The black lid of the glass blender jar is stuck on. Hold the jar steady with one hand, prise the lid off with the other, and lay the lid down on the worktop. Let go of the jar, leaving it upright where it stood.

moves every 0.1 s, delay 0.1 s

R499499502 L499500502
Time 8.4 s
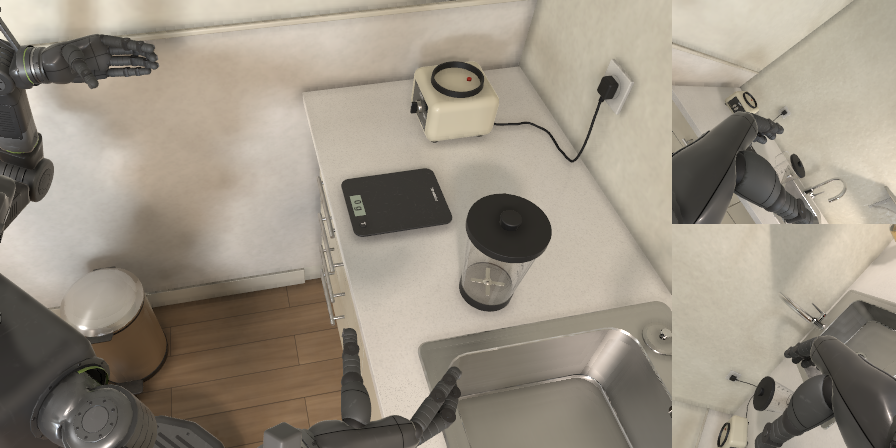C550 R517642319528511595593520470096t515488623i521606624m504606625r487607622l472604602e454695241 L411639444583495444444494417096t515512623i521394624m504394625r487393622l472396602e334716457

R500502502 L500503502
R501509503e493504499 L501510503e496508503
R501517504499500500500e490510500 L501519504499500500500e494515506
R500523504e490516502 L501526505e493522507
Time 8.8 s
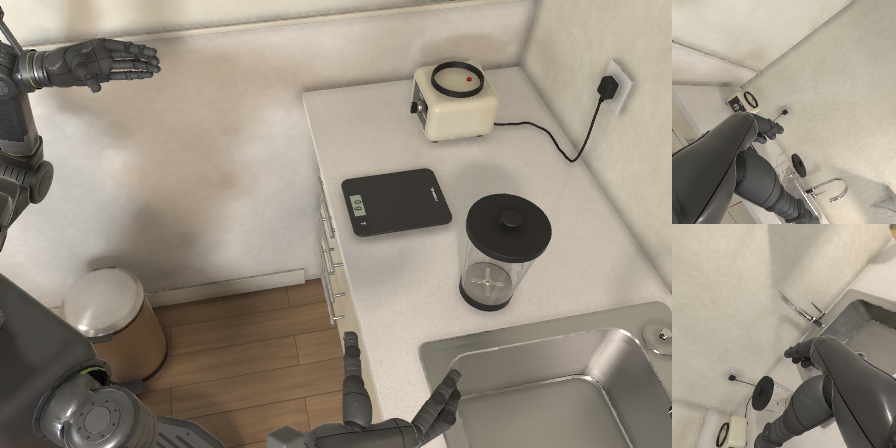C550 R517646319528511595593521470096t515488623i521606624m504606625r487607622l472604602e452696240 L412643445583495444444493417096t515512623i521394624m504394625r487393622l472396602e334718457

R500525503e490520502 L500526503e494523507
R500524502500500500500e492521503 L500525502e496522507
R500520501e496520505 L499520501e499518508
R500518501e497520505 L499519501e499517509
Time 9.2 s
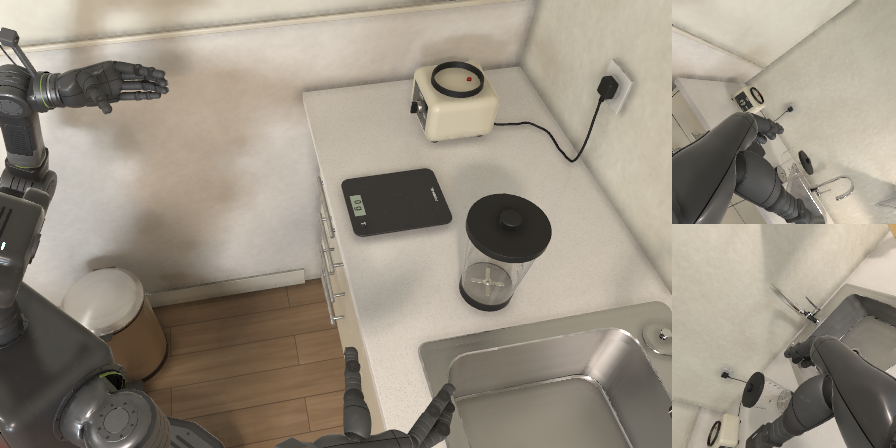C550 R518656320528511595593520470096t515488623i521606624m504606625r487607622l472604602e448704241 L412654445583495444444493417096t515512623i521394624m504394625r487393622l472396602e331728460

R499519500e496522505 L499519500e498517509
R498517499e496522506 L498517499e498514510
R497511498e498519507 L497510498e500508512
R497503498501500500500e499510504 L497502498e499501508
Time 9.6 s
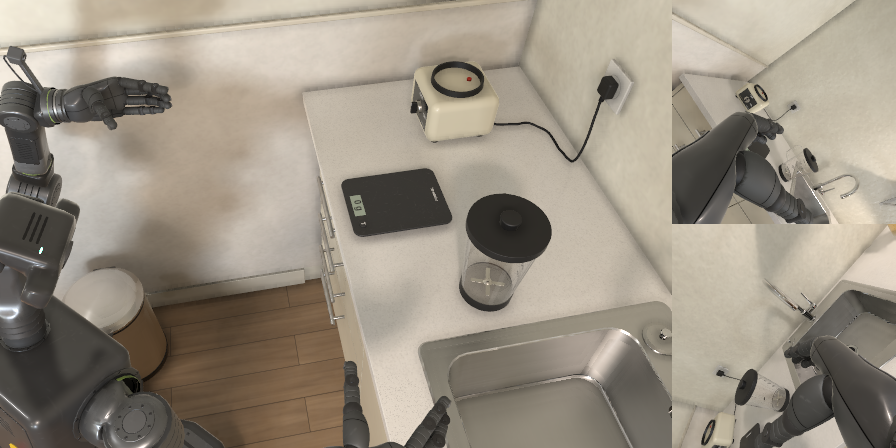C550 R518665319528511595593520470096t515488623i521606624m504606625r487607622l472604602e446714244 L412662445583495445444493417096t515512623i521394624m504394625r487393622l472396602e330735464

Re499502501 L498498499501500500500e498498502
Le498499499
R499500500
hold
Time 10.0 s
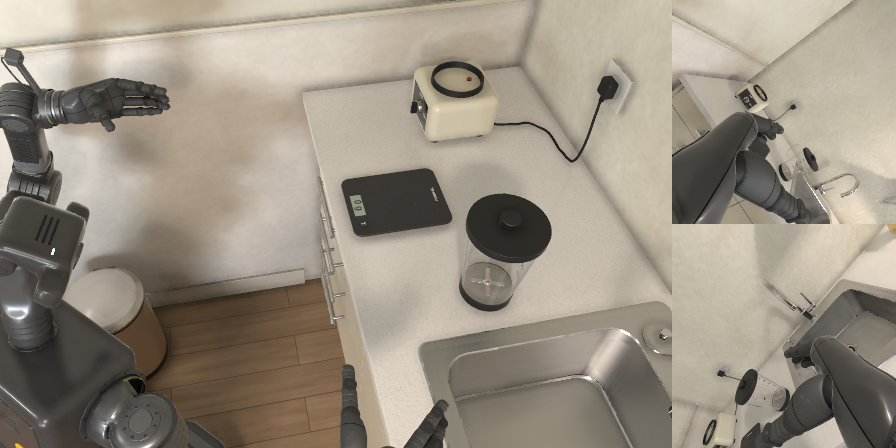C550 R517664319528510595593521470096t515488623i521606624m504606625r487607622l472604602e446716245 L411661444583495444444494417096t515512623i521394624m504394625r487393622l472396602e330735466

hold
Rt500497499i500504498m500502499
Rt499489495i500513494m500508496r500505498l500502499
Rt499482489i500519488m500513491r500509494l499507495
Rt502480485i500520486m500519486r500518488l499514489
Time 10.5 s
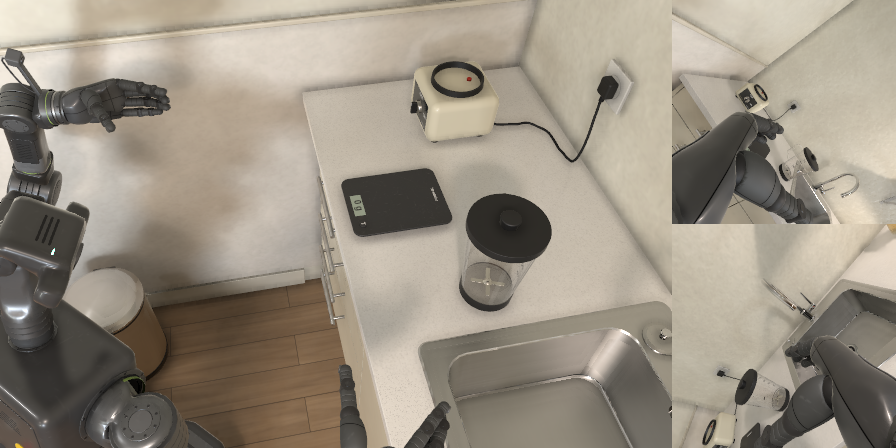C550 R517665319528510595593521470096t514481620i521612622m504611623r487609621l472605602e446716245 L411662444583495444444494417096t515512623i521394624m504394625r487393622l472396602e330735466

Rt503486488i500514488m500513490r500519486l498516486
Rt500493492m500511491l499512489
Rt499497497r500507494
Ri500501498r500503497l499505494
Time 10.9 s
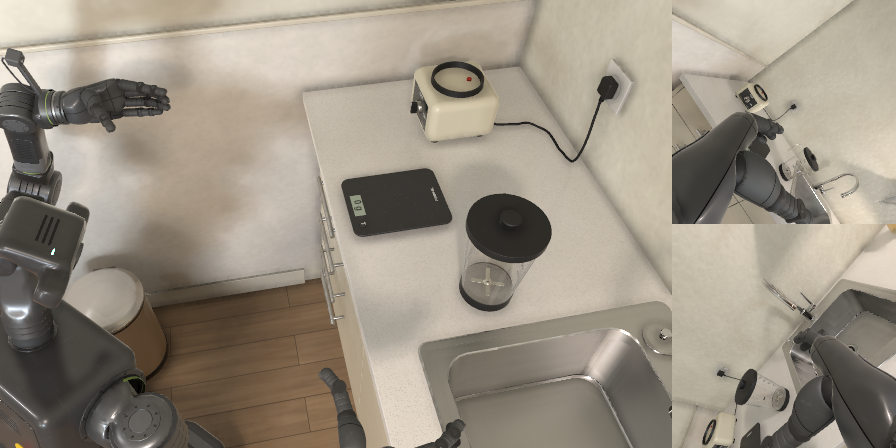C550 R517665319528511595593521470096t515464606i521630608m504629609r487630606l470622588e446716245 L411662444583495444444494417096t515512623i521394624m504394625r487393622l472396602e330735466

R500501502i500500499
R505506508499500499500e510506502
R512512516498499498500e519510504
R520520525498499498500e520508505
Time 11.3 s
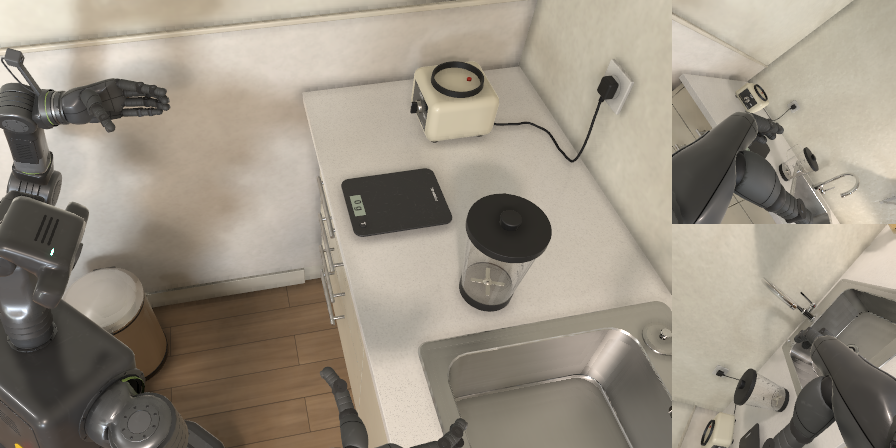C550 R519667321528511595594519470096t515464606i521630607m504630608r487631604l469625583e448717245 L411661444583495444444494417096t515512623i521394624m504394625r487393622l472396602e330735466

R525525531497499498500e517504504
R527528535497499497500e517499505
R528530536497500497500e519497506
R528530536497500497500
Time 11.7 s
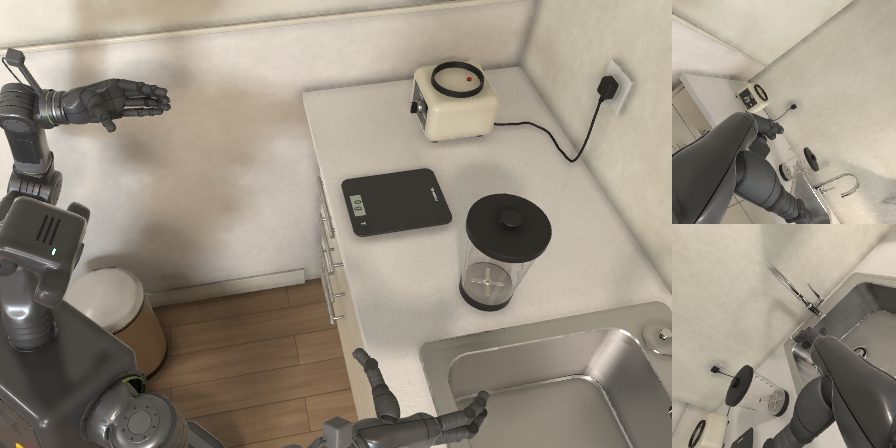C550 R531680336527514595595514471096t515464606i521630607m504630608r487631604l469625583e458719248 L411662444583495444444493417096t515512623i521394624m504394625r487393622l472396602e330735466

R528529536497499497500
R527530536497499497500
R527530535497499497500
R528529535497500497500
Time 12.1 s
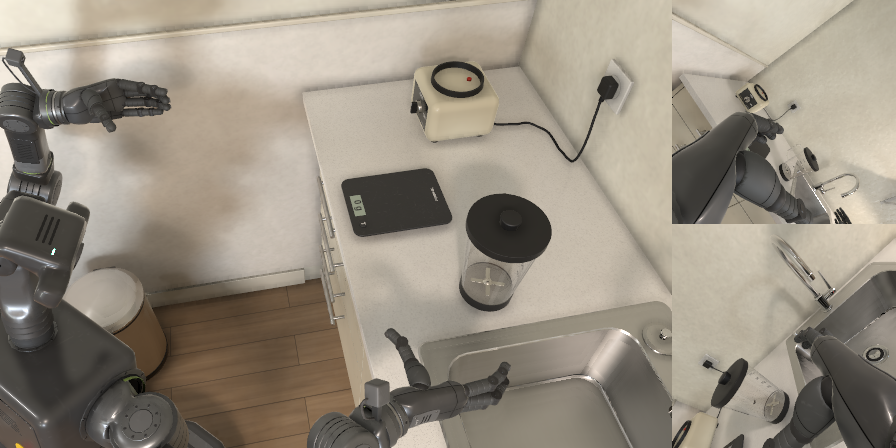C550 R542692350526517595596509472096t515464606i521630607m504630608r487631604l469625583e466717252 L411662444583495444444493417096t515512623i521394624m504394625r487393622l472396602e330735466

R528529535497500497500
R527529535497499497500
R526528533497500498500
R523524529497500498500
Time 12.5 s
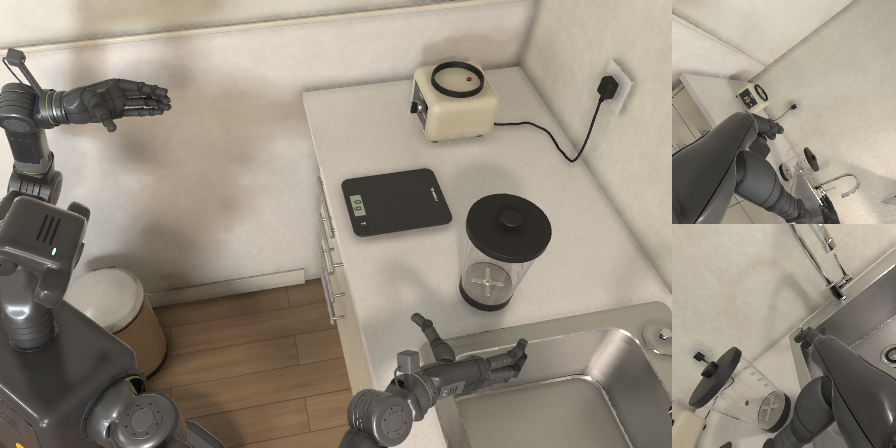C550 R554705366525520595596504474096t515464606i521630607m504630608r487631604l469625583e480716260 L412662445583495444444493417096t515512623i521394624m504394625r487393622l472396602e330735466

R520520525498500498500
R515515519498500498500
R509510513
R504504506
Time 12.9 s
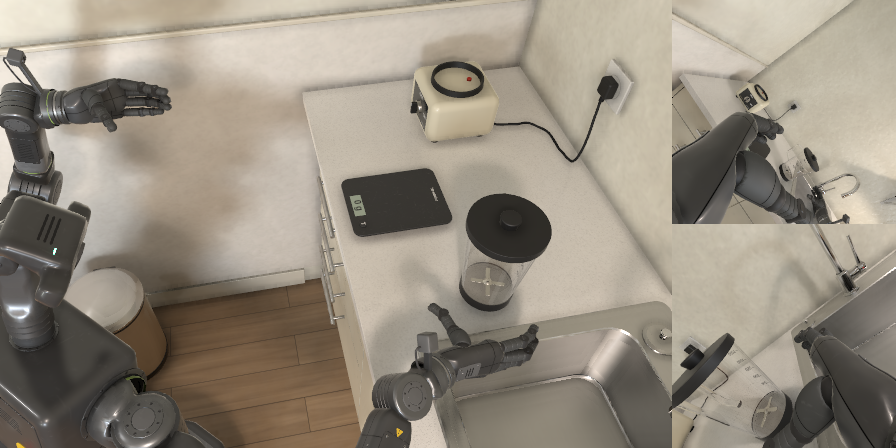C550 R562714376525523594597500474096t515464606i521630607m504630608r487631604l469625583e489717269 L412662445583495444444493417096t515512623i521394624m504394625r487393622l472396602e330735466

hold
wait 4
R498497500
R497496500
hold
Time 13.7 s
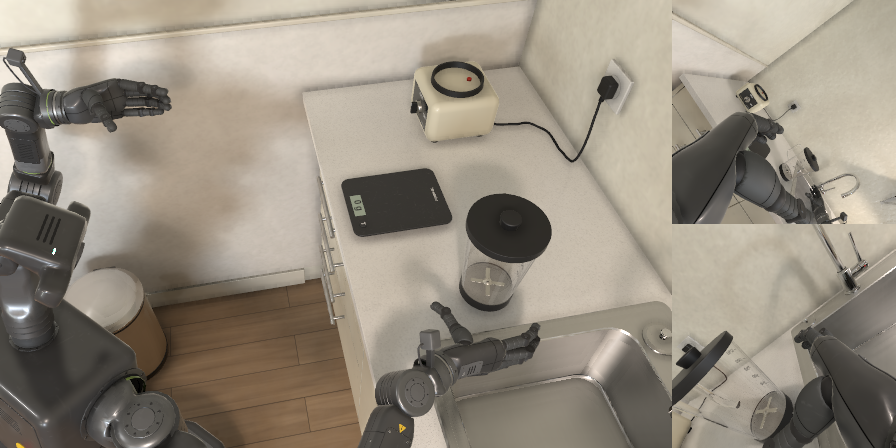C550 R563715377525523594597500474096t515464606i521630607m504630608r487631604l469625583e491717270 L412662445583495444444493417096t515512623i521394624m504394625r487393622l472396602e330735466

R498498499
hold
R499499501
R501502508
R504505516
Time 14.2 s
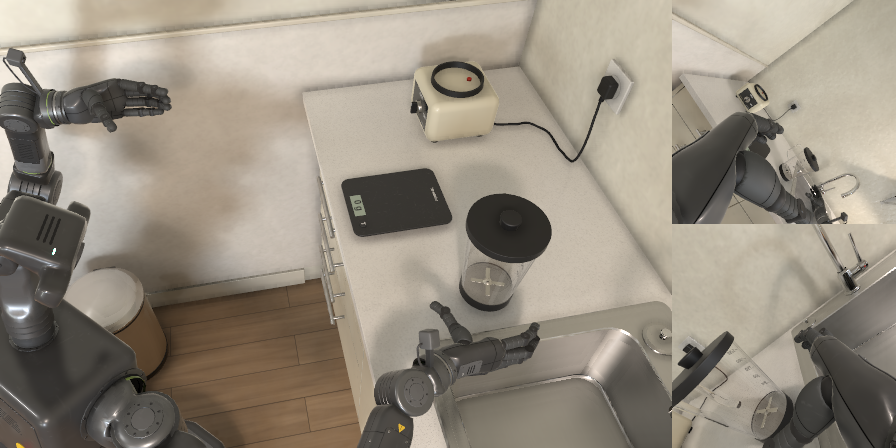C550 R563715377525523594597500474096t515464606i521630607m504630608r487631604l469625583e492717271 L412662445583495444444493417096t515512623i521394624m504394625r487393622l472396602e330735466

R507508525
R508510532
R509509534
R509507535
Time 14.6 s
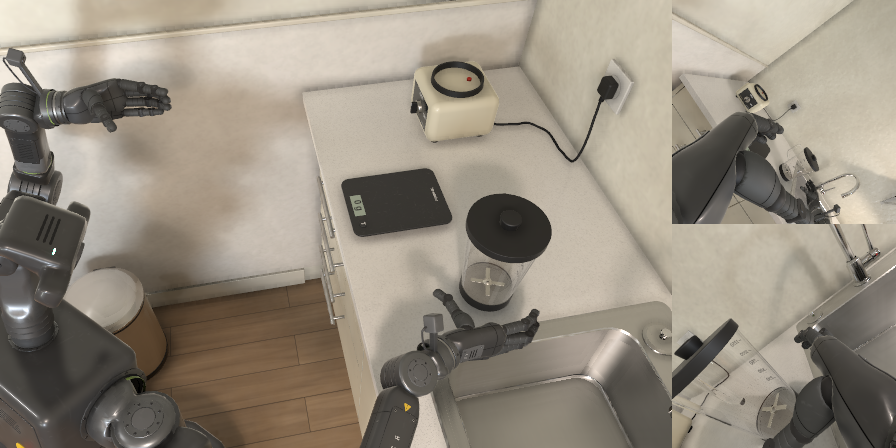C550 R566718387525523594597500474096t515464606i521630607m504630608r487631604l469625583e497718278 L412662445583495444444493417096t515512623i521394624m504394625r487393622l472396602e330735466

R508505533
R507503530
R505500523
R503499517
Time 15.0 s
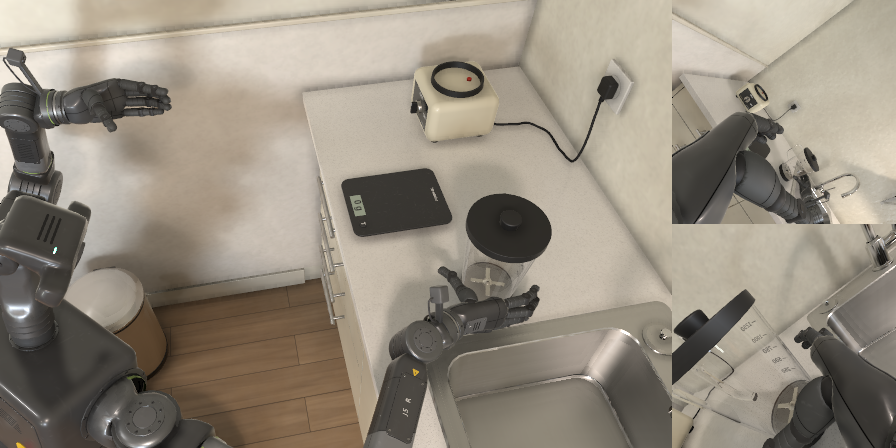C550 R570722402525523594597500474096t515464606i521630607m504630608r487631604l469625583e504719291 L412662445583495444444493417096t515512623i521394624m504394625r487393622l472396602e330735466

R501498509500500499500
hold
hold
hold
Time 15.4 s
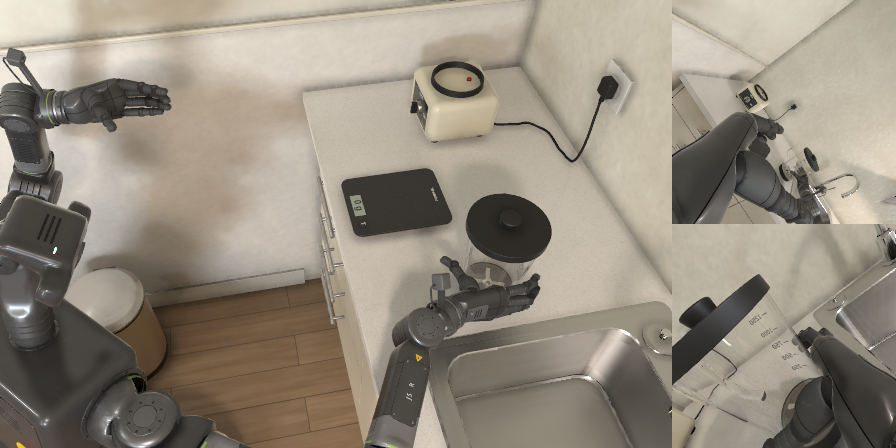C550 R571722406525523594597499474096t515464606i521630607m504630608r487631604l469625583e506719296 L412662445583495444444493417096t515512623i521394624m504394625r487393622l472396602e330735466

Rt500502502i500498502m500498502r500498502l501498503
Rt500505505i500495505m500495505r500495505l502496505
Rl502496505
Ri500494504m500495504r500494504l501496505
Rt500503502i500493505m500495504r500494505l501495505
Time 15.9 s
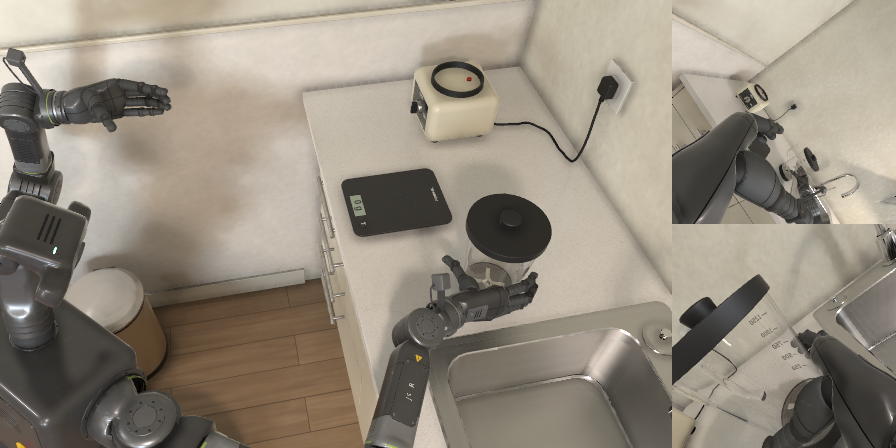C550 R571722406525523594597500474096t515468611i521625611m504626612r487627609l471622588e506719296 L412662445583495444444493417096t515512623i521394624m504394625r487393622l472396602e330735466

R499498500t500503502m500495504r500494504l501495505
Rt500503502i500496503m500495504r500495504l501496504
Rt500503502i500495504m500495504r500494504l500496503
Rt500503502i500501500m500495504l500496504
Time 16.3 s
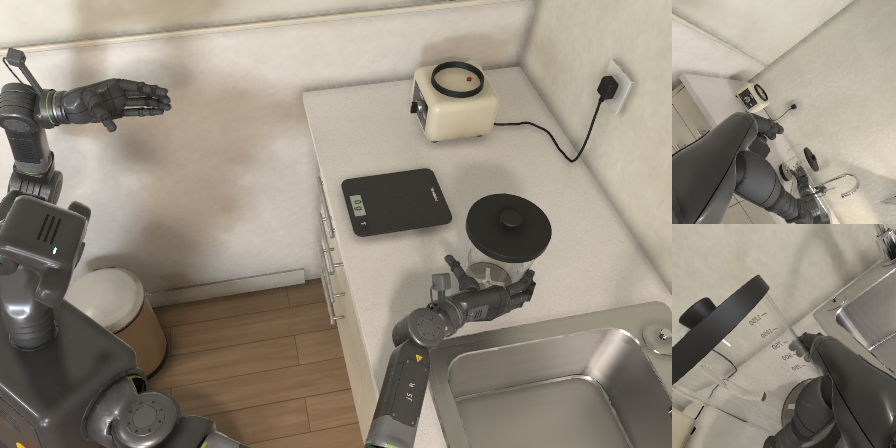C550 R571722406525523594597500474096t515471613i521619616m504620617r487620614l472616593e506719296 L412662445583495444444493417096t515512623i521394624m504394625r487393622l472396602e330735466

Rt500503502i500501499m500495503r500495503l500495504
Rt500504503m500494504r500495503l500496504
Rt500504502m500494503r500495503l500495504
Rt500504503m500499500r500496503l500496503
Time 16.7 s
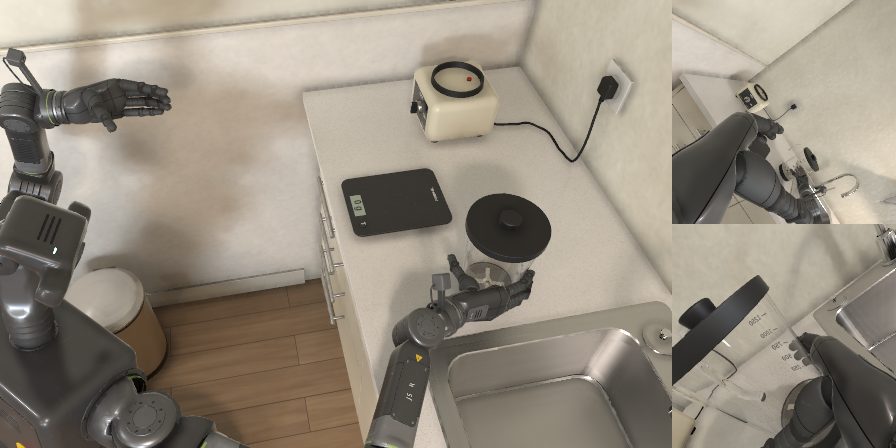C550 R571722406525523594597500474096t515476616i521620615m504615621r488613618l472611598e506719296 L412662445583495444444493417096t515512623i521394624m504394625r487393622l472396602e330735466

Rt500505503m500500499r500496503l500494504
Rm500501499r500495503l500494504
Rt500504502r500499500
Rt500506503
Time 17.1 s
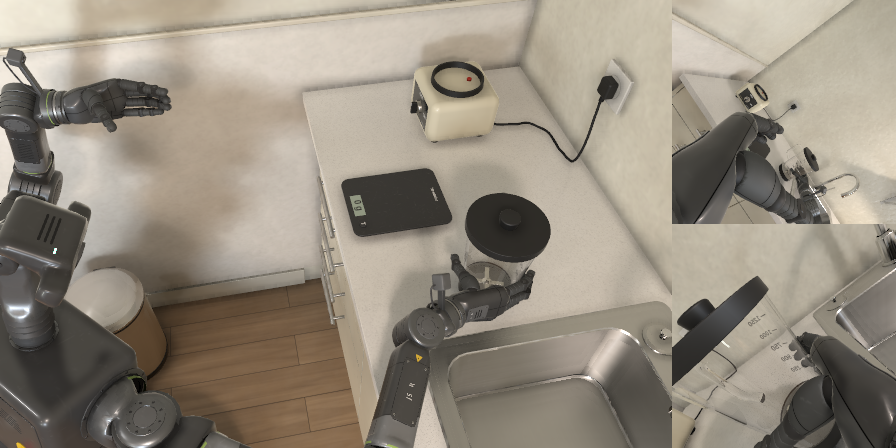C550 R571722406526523594597499474096t515481620i521620615m504614621r488611620l472603603e506719296 L412662445583495444444493417096t515512623i521394624m504394625r487393622l472396602e330735466

Rr500500499l501497502
Rt500505502l501496502
Rt500504502l501500500
Rt500514503i500493503m500495501l500508495
Rt500519503i500491504m500494501
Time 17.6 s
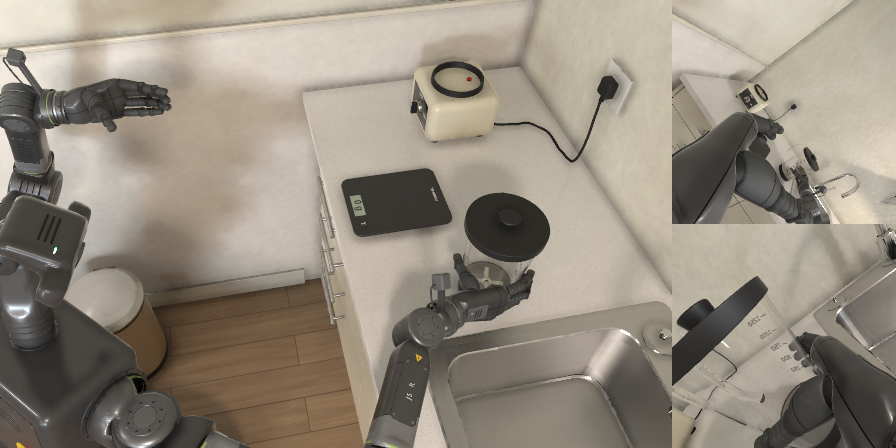C550 R571722406525523594597499474096t515486622i521620615m504615621r487611619l472601604e506719296 L412662445583495444444493417096t515512623i521394624m504394625r487393622l472396602e330735466

Rt501520503i500491504m500492502r500497501l500505497
Rt501517503i500492503m500491502r500495502
Rt501518503i500492503r500494502
Rt501520503
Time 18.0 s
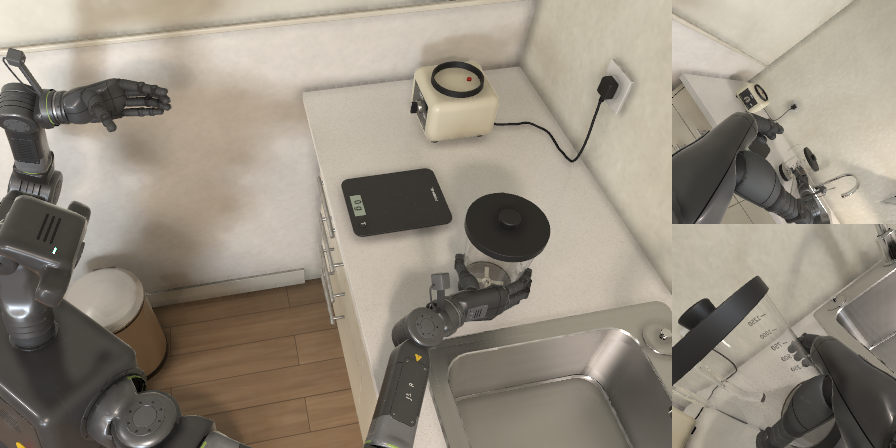C550 R571722406525523594597499474096t515491623i521615617m504613621r487611619l472608600e506719296 L411662445583495444444493417096t515512623i521394624m504394625r487393622l472396602e330735466

Rt501522503r500496501
Rt501523503i500493503m500491502
Rt501524503i500492503r500495501
Rt501526503i499491504
hold
Rt501528503i500490504m500490502
hold
Rt501531503i500489504m501489502r501495502
hold
Rt501533502i500488504m500488502r501494502
Rt501534502
Rt501536502i499487504
hold
Rt501538502m500487503
Rt501539502i500486505
Rt502540501m501486502
Rt502542501i500485505r500493502
hold
Rt502544500i499484505m500485502
hold
Rt502546499i499483505m500484502
Rt502547499i500482505r501492502
Rt502548498m501483502 L499499500t500498501i500502501m500502500r500502500l500501501
R499493500 L504499499503500501500t500493501i500507501m500508500r500508500l500505503
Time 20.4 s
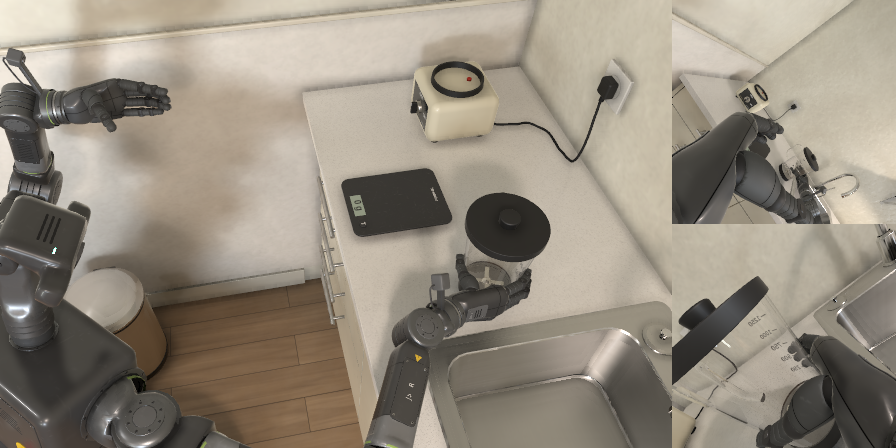C550 R571722406525523594597499474096t515492623i521615617m504613622r487611620l472608600e506719296 L411662445583495444444493417096t515512623i521394624m504394625r487393622l472396602e330735466

R498486500 L510498498507501503500t500489501i500511501m500512500r500512500l500508504
R495477501500499500500 L516497497511501505500t500487500i500513500m500512500r500512500l500508504
R490470503501497498500r501490503 L521496496514501506500t500488500i500511500m500512500r500512500l501508504
R481470508501494496500t508548499r501488503 L523495496516501506500t500488500i500511500m500512500r500512500l501507503
